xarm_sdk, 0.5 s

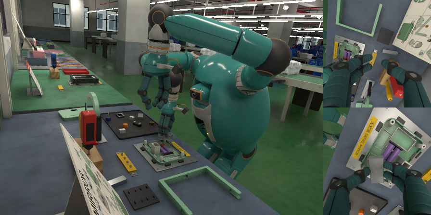R 361 131 87, 1 0 -100, 70 71 1, 24, tips 0 -22 145, 12 19 146, -12 19 146. L 506 345 287, 1 -1 -100, 89 45 1, 18, tips 0 18 145, 12 -18 146, -12 -18 146. Base. Camera 708 931 483, -35 -88 -31, -94 33 9
right.set_servo_cartesian([361.0, 130.7, 86.5, 179.6, 0.6, 135.6])
right.set_gripper_position(163)
right.move_thumb(0.0, -22.0, 145.0)
right.move_index(11.5, 19.4, 146.2)
right.move_middle(-11.5, 19.3, 146.2)
left.set_servo_cartesian([506.4, 345.3, 287.5, 179.6, 0.7, 116.9])
left.set_gripper_position(122)
left.move_thumb(0.0, 17.5, 144.8)
left.move_index(11.5, -17.7, 146.2)
left.move_middle(-11.5, -17.7, 146.3)
base.move(0.0, 0.0, 0.0)

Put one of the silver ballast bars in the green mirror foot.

right.set_servo_cartesian([370.1, 212.6, 85.1, 180.3, 0.9, 185.8])
right.set_gripper_position(62)
right.move_thumb(0.0, -1.4, 137.0)
right.move_index(11.5, 3.4, 140.2)
right.move_middle(-11.5, 3.3, 140.2)
left.set_servo_cartesian([511.0, 352.0, 289.7, 179.2, 0.5, 120.1])
left.set_gripper_position(132)
left.move_thumb(0.0, 19.2, 145.8)
left.move_index(11.5, -17.0, 146.1)
left.move_middle(-11.5, -17.8, 146.3)
base.move(-0.1, -0.3, 0.0)
